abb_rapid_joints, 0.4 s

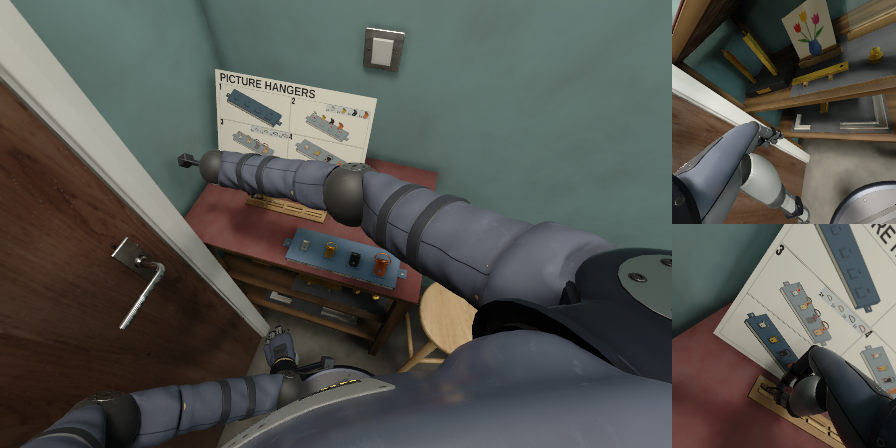R joints 62 -10 -80 33 26 -74 93, 670 -5 905, -2 2 -100, 78 -62 -3, 0, tips 15 39 124, 16 53 126, 6 44 71, -10 41 63, -21 39 57. L joints 27 14 -114 72 -16 -64 121, 291 45 641, 0 0 -100, -100 0 0, 96, tips 15 12 123, 21 -106 124, 4 -106 125, -13 -107 122, -28 -104 102. Torso joints 838. Base. Head -21 57. Camera 115 -25 1535, 50 -20 -84, -37 -93 0
T_ROB_R: MoveAbsJ [62.4,-9.7,-80.1,33.2,26.1,-73.5,92.8], vmax, fine, tool0;
T_ROB_R: g_MoveTo 0.0;
T_ROB_R: Set_thumb [15.0,38.7,124.3];
T_ROB_R: Set_index [16.3,53.3,125.7];
T_ROB_R: Set_middle [5.9,44.1,70.9];
T_ROB_R: Set_ring [-9.6,41.1,62.9];
T_ROB_R: Set_little [-21.2,39.4,56.8];
T_ROB_L: MoveAbsJ [27.2,14.1,-114.1,72.1,-16.2,-64.1,121.5], vmax, fine, tool0;
T_ROB_L: g_MoveTo 96.0;
T_ROB_L: Set_thumb [15.1,12.0,123.1];
T_ROB_L: Set_index [21.1,-105.7,124.2];
T_ROB_L: Set_middle [4.0,-106.2,125.3];
T_ROB_L: Set_ring [-12.5,-106.9,121.5];
T_ROB_L: Set_little [-28.1,-104.4,102.2];
Set_torso [837.6];
Set_base [0.0,0.0,0.0];
Set_head [-21.5,57.5];

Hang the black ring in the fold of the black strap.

T_ROB_R: MoveAbsJ [65.0,2.9,-81.2,54.0,38.4,-82.8,94.0], vmax, fine, tool0;
T_ROB_R: Set_thumb [15.2,41.4,123.5];
T_ROB_R: Set_index [16.6,50.5,124.9];
T_ROB_R: Set_middle [5.9,44.0,70.8];
T_ROB_R: Set_ring [-9.6,41.2,62.8];
T_ROB_R: Set_little [-21.1,39.4,56.6];
T_ROB_L: MoveAbsJ [27.2,14.0,-114.1,72.1,-16.2,-64.2,121.4], vmax, fine, tool0;
Set_base [0.1,0.0,0.0];
Set_head [-21.4,57.4];
